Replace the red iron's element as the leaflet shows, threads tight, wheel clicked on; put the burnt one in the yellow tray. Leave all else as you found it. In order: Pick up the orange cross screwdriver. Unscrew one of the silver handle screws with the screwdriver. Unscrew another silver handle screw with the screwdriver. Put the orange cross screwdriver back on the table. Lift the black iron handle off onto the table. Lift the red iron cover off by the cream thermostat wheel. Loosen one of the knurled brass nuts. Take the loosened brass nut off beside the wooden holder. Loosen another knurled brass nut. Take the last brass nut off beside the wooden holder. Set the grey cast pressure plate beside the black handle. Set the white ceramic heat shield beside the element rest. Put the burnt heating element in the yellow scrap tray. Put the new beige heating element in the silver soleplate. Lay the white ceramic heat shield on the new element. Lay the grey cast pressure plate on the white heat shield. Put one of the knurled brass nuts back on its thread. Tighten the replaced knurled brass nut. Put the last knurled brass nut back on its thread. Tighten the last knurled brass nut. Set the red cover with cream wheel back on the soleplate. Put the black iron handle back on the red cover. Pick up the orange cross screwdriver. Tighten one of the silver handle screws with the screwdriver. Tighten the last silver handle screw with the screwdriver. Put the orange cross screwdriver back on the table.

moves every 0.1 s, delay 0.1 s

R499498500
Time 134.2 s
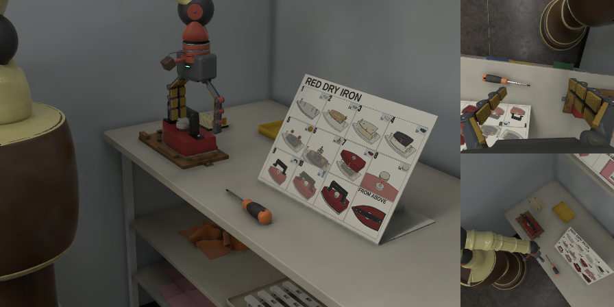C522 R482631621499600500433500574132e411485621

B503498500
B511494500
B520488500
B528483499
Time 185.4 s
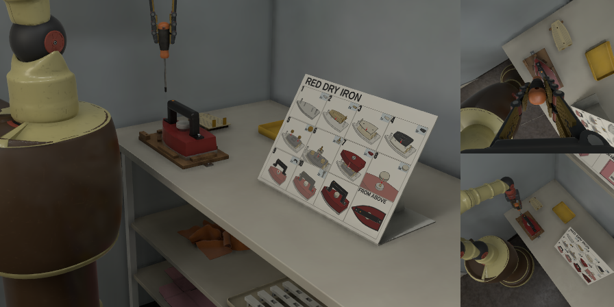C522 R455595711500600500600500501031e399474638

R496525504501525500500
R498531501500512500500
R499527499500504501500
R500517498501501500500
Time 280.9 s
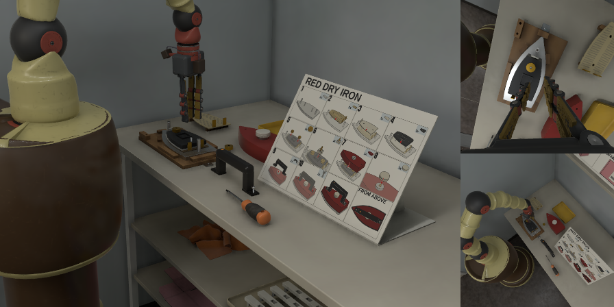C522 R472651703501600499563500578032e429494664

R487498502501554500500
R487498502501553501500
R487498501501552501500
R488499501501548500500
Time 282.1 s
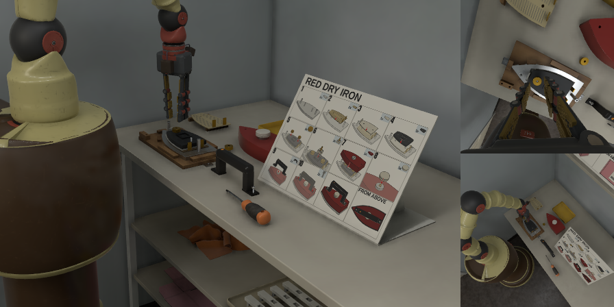C522 R462652705500600500588500452032e425493665

R501515499
R500507499
hold
hold
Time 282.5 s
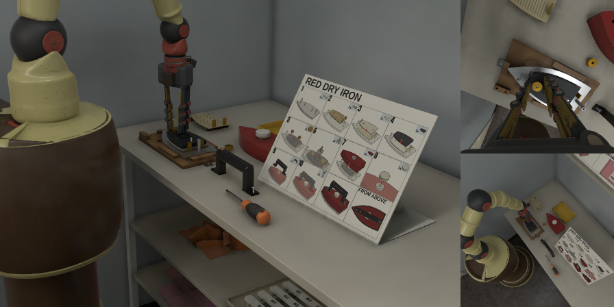C522 R463659706499600500588500452032e429497669

R499498498500500500483
hold
hold
hold
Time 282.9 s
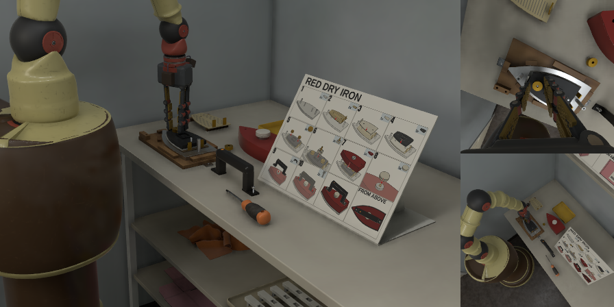C522 R462659705500600500588500452032e429497669

hold
R500499499
hold
hold
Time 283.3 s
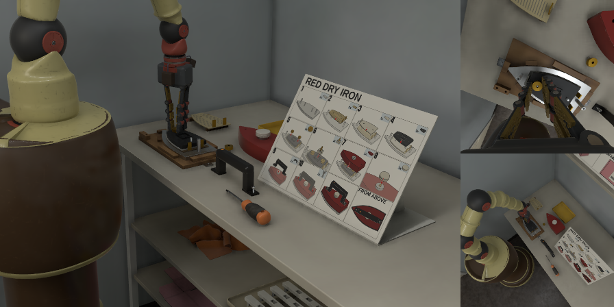C522 R463659705500600500588500452023e429497669

hold
hold
R500499499500500499490
hold
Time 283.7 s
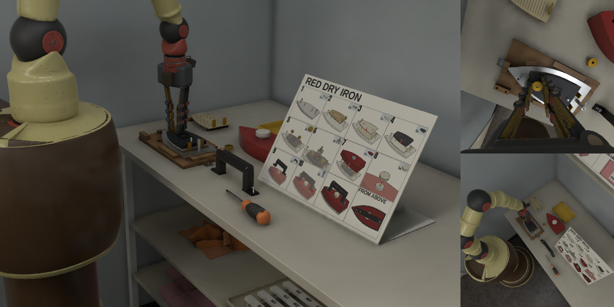C522 R463659705500600500588500452022e429497669

hold
hold
hold
hold
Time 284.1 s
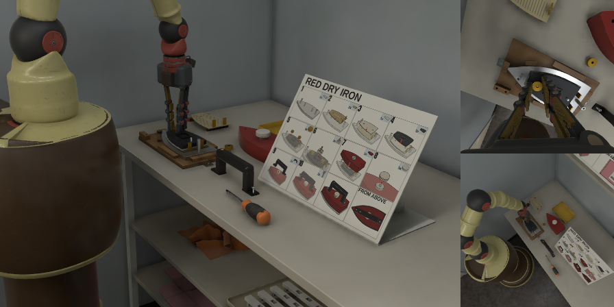C522 R463659705500600500588500452022e429497669

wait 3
R501499499
hold
hold
R501499499501477500500
R501499499500454500500
R501499499500446500500
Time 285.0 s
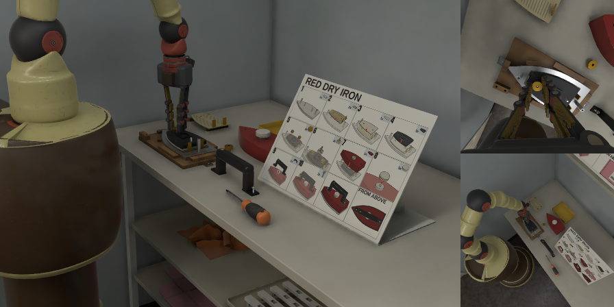C522 R463659705500600500593500464022e429497669

R501499499500445500500
R501499499500445500500
R501499499500445500500
R501499499500444500500
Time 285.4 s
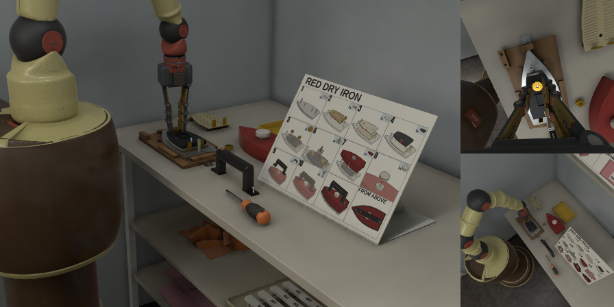C522 R462659705500600500590500544022e429497669

R501499499500444500500
R501499499500445499500
R501499500500445499500
R501499500500445500500
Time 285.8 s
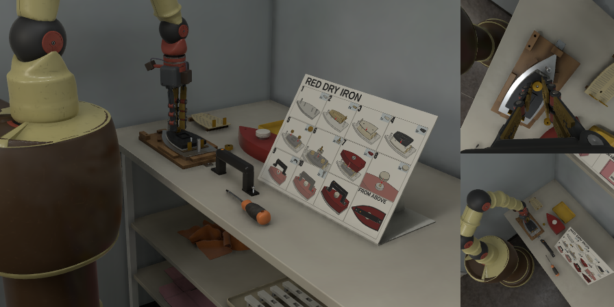C522 R462659705500600500519500598022e429497669

R501499500500445500500
R501499500500444500500
R501499500500444500500
R501499500500445500500
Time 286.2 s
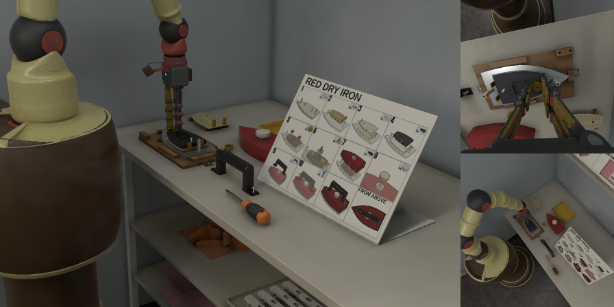C522 R463659705500600500448500586022e429497669

R501499500501445500500
R500499500501445500500
R500499500500445499500
R500499500500445499500
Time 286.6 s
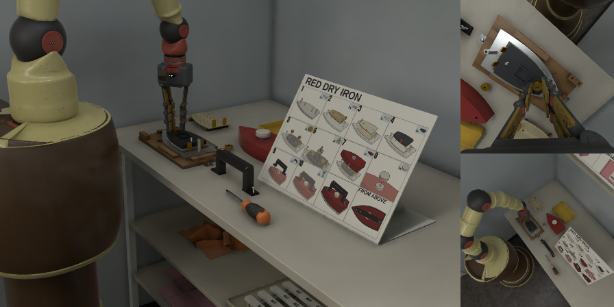C522 R463659705500600500402500520022e429497669

R500499500500445500500
R500499500501445500500
R500499500500445500500
R500499500500445500500
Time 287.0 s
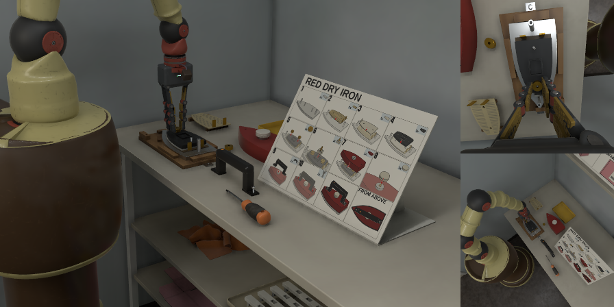C522 R463659705500600500419500441022e429497669

R500499500500445500500
R500499499500445500500
R500499499500445500510
R500499499500446500508
